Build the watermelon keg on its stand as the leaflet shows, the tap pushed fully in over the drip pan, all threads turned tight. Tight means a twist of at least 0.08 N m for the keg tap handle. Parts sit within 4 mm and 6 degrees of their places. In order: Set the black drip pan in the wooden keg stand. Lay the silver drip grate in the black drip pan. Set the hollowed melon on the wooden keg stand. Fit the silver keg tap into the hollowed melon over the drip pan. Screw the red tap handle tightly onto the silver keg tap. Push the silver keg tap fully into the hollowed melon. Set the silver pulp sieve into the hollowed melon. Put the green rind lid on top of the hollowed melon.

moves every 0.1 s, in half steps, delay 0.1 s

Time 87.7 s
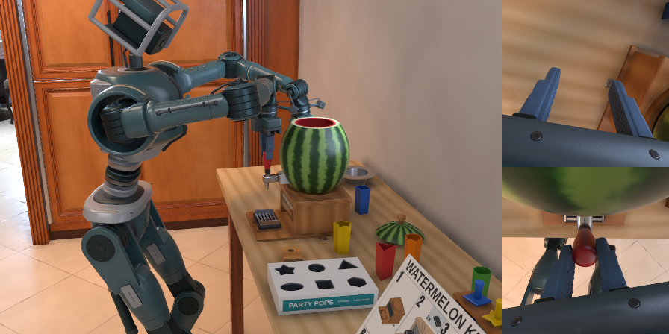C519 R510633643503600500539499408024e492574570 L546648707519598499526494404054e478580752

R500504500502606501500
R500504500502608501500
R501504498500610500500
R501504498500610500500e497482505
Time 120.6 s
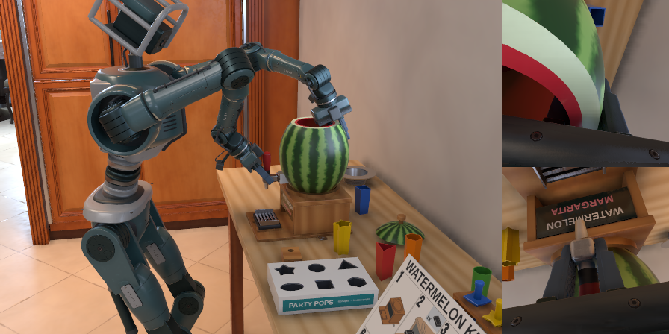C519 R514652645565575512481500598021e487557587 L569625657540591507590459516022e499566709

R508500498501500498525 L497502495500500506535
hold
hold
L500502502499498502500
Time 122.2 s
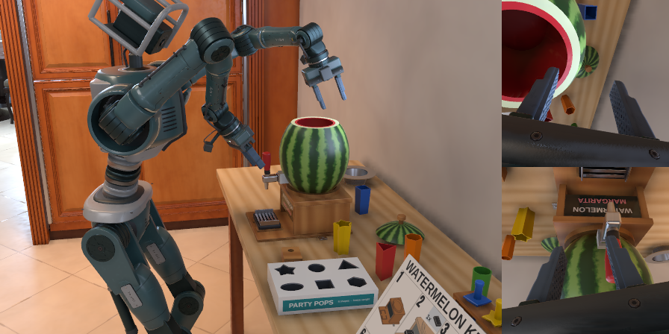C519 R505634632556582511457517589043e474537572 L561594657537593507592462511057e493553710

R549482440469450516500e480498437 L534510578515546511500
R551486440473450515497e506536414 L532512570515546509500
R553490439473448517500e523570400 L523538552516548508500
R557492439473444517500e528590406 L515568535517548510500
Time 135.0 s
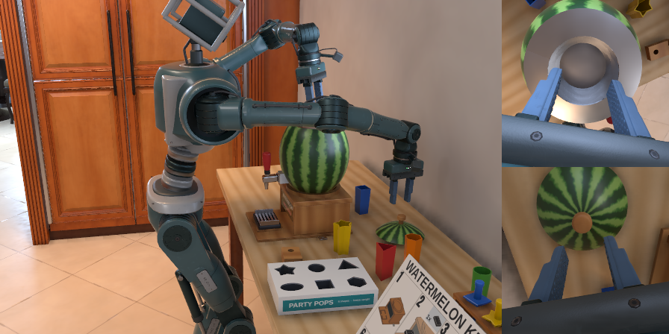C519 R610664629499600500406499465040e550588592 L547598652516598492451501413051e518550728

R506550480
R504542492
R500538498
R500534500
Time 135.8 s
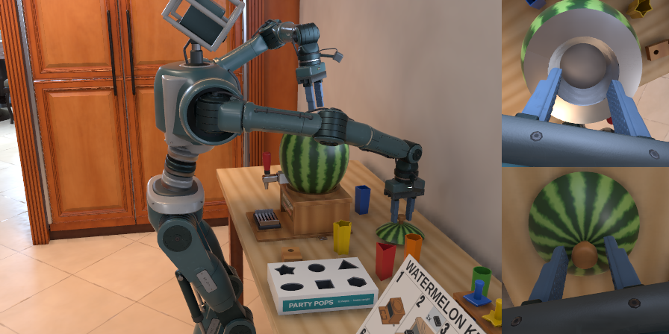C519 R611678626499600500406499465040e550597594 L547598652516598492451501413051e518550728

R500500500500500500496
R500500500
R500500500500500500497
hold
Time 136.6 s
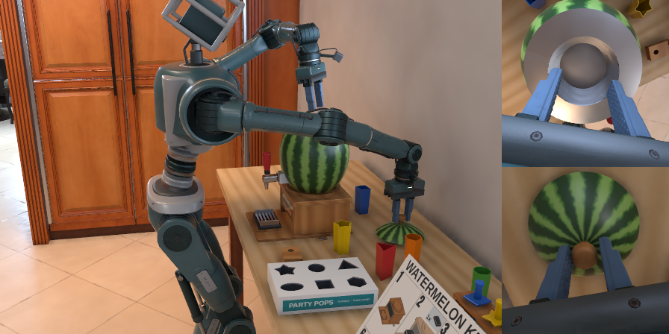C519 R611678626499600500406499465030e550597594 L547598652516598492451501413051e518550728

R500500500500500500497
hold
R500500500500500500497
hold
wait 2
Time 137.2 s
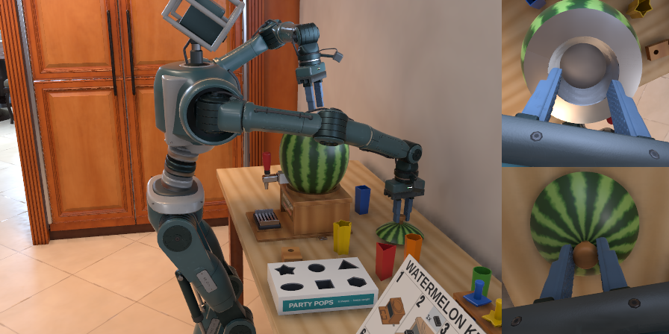C519 R611678626499600500406499465025e550597594 L547598652516598492451501413051e518550728

hold
R500488500e500486498 L491484534
R500472500e500474494 L483472568
R500442502 L476482594
R498416504 L474506601
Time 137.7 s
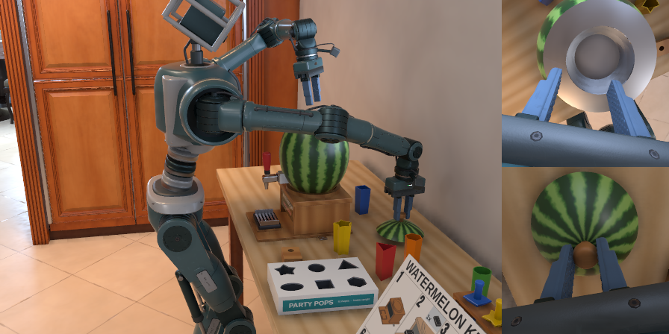C519 R611675626499600500406499465024e550594593 L545595660516598492451501413051e516549734

R494400514 L474522603
R487394528 L474524603502500500500e460520595
R483392538 L474524603e452520591
R483392540 L474528599e448528587
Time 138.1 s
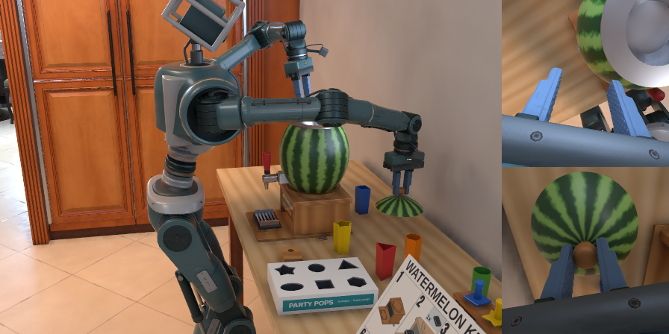C519 R609652631499600500406499465024e549580590 L539599685516598492451501413051e506554759

R481394540 L478546588e452540577
R481394538 L482558572e461542563
R479396538 L489542542
R479394540
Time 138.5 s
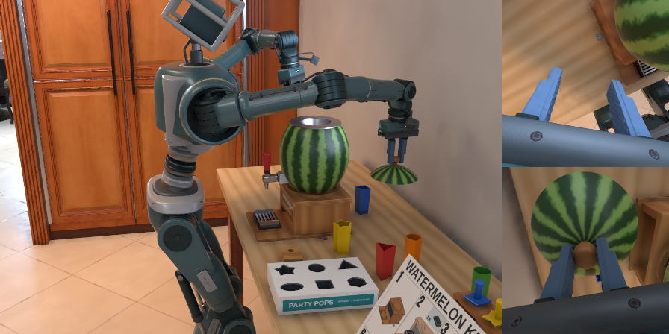C519 R606632638499600500406499465024e547571591 L535608699515598492451500413051e499560771

R479394538
R477394538
R473396537
R469398537
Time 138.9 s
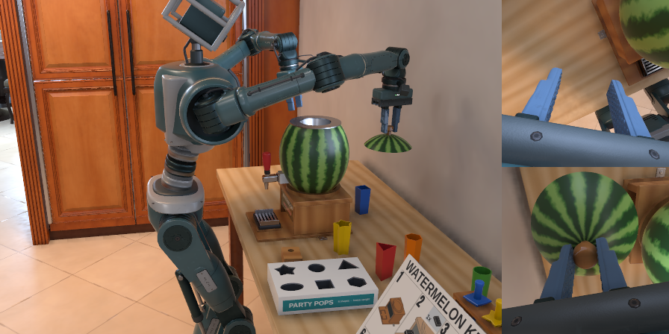C519 R601611646499600500406499465024e545561596 L535609699515598492451501413051e498561773

R465398537
R457402535e475450527
R437416533
R417438530
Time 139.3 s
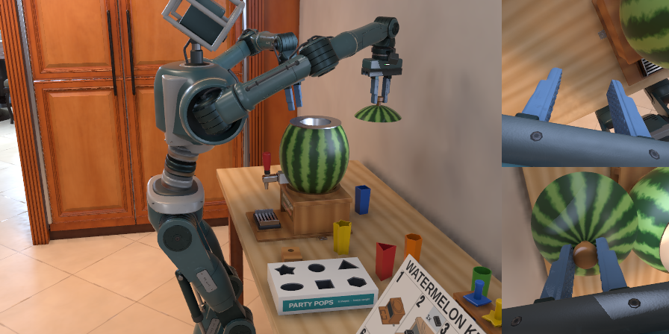C519 R593590653499600501406499465024e541552602 L535609699515598492451501413051e498561773

R405474536
R405504544
R403524550
R409528544e488484496
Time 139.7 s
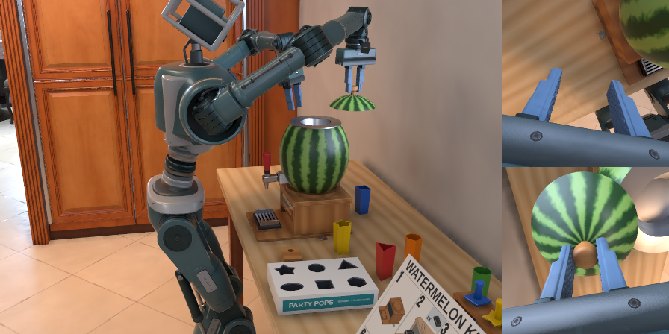C519 R573586662499600500406499465024e536545598 L535609699515598492451501413051e498561772

R441518527
R478506510
hold
hold
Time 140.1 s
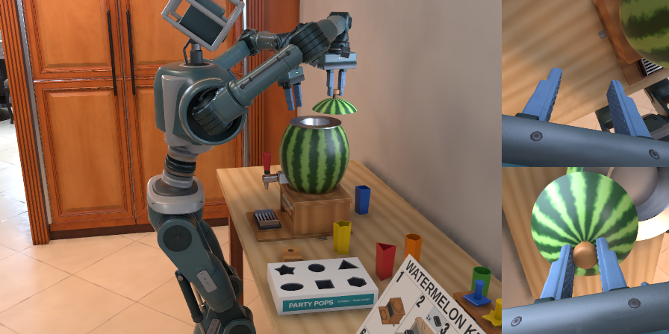C519 R563590667499600501406500465024e535543598 L535609699515598492451501413051e498561773

R473498471
R443498443502500502500
R428498424
R431502429502500502500
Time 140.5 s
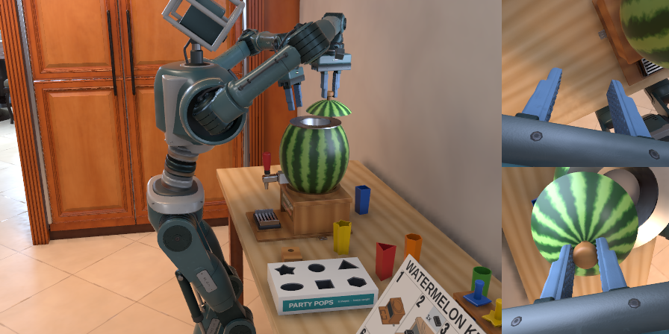C519 R556590659498600501406499465024e533542590 L535609699515598492451501413051e498561773

R449516451e477502438
R471528473500500502500e489506464
R488530490e500508484
R496522496e504508492
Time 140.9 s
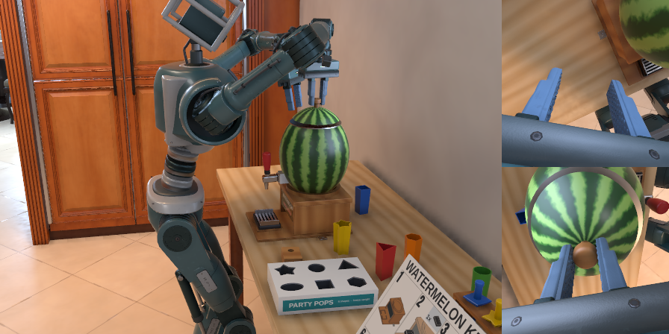C519 R547594650498600502406499465024e529543577 L535609699515598492451501413051e498562773

R500512500e502504498
Re500502500
hold
hold
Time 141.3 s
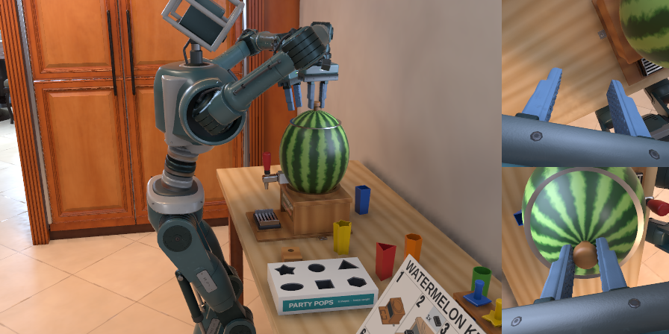C519 R547596650498600502406499465024e529544576 L535609699515598492451501413051e498562773

R500508500500500502515
hold
R500504500500500500500
hold
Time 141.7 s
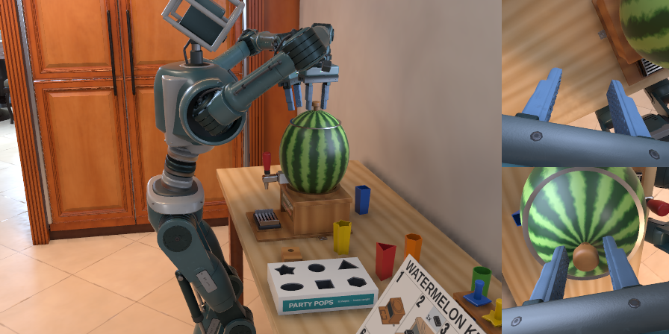C519 R547597650497600502406498465039e530544576 L535609699515598492451501413051e498562772

R500494500 L498500506
R502462500 L493500534
R502428500 L489500566
R500418502 L484500584
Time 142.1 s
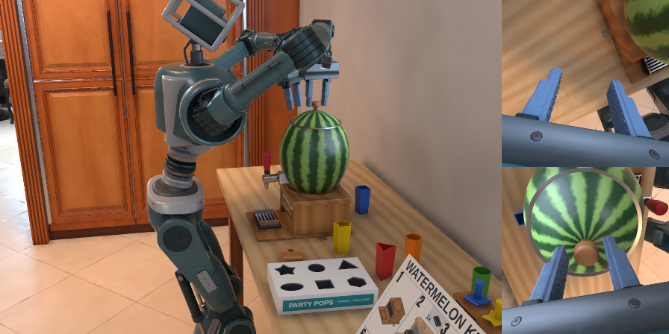C519 R547592650498600502406499465039e529543577 L534609703515598492451501413051e496562774

R498430502e484474512 L484500580e435522547
R500440500 L491500550
R502444498
R502464498 L500502500502500500500
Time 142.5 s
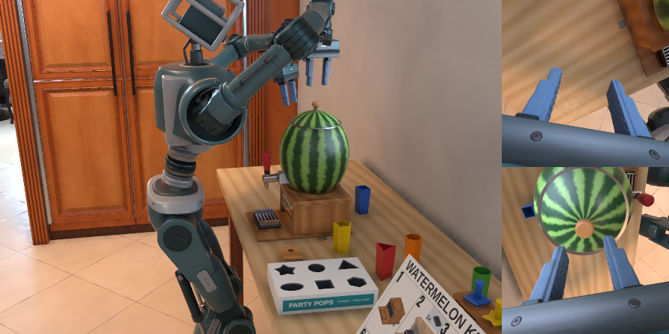C519 R547577650497600502406498465039e526538579 L531609717516598491451500413051e484567784

hold
L500500500
hold
hold
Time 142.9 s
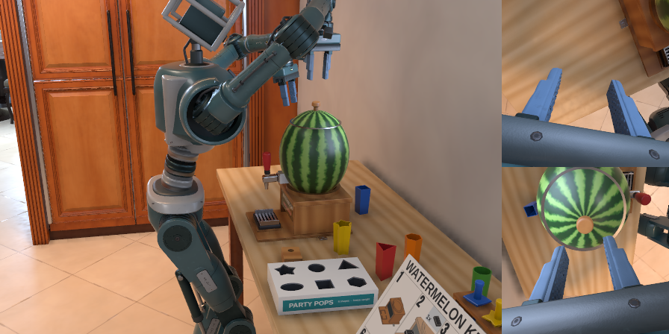C519 R547574650497600502406498465039e525537580 L531609716516598492450501413051e484567784

hold
hold
hold
hold
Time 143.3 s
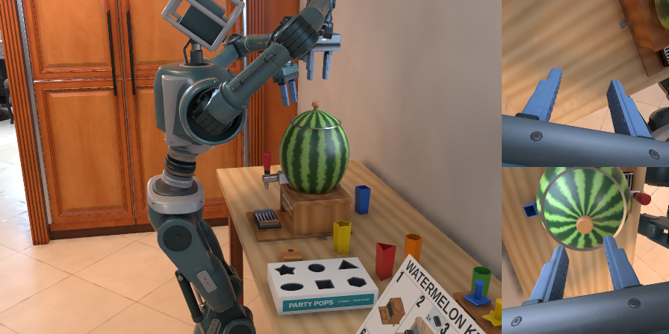C519 R547574650497600502406498465039e525537580 L531609716516598492451501413051e484567784

hold
hold
hold
hold
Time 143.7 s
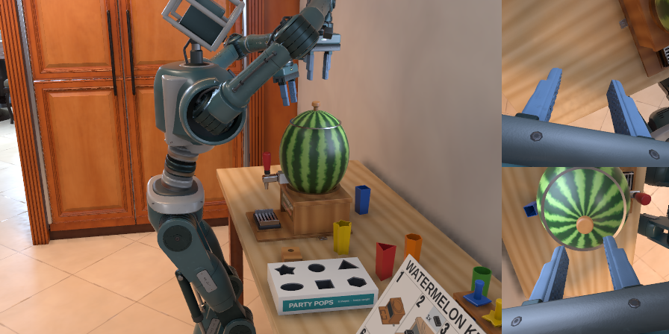C519 R547574650497600502406498465039e525537580 L531609716516598492451501413051e484567784

done
